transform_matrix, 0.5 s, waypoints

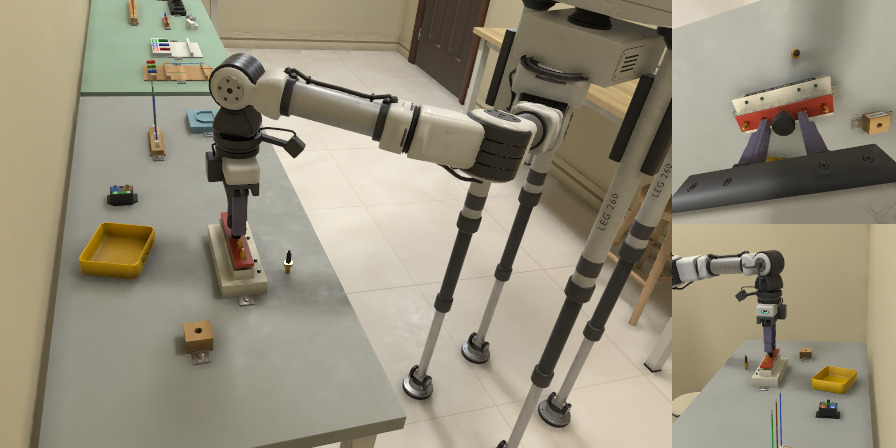R 830 -137 90, -1 0 -100, 39 92 0, 39. Camera 1245 510 590, -59 -60 -54, -76 64 11
matrix: -0.920 0.391 -0.009 0.830 0.391 0.920 0.003 -0.137 0.010 0.000 -1.000 0.090; gripper: 0.039

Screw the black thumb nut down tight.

matrix: -0.723 -0.691 -0.009 0.830 -0.691 0.723 0.001 -0.137 0.006 0.007 -1.000 0.090
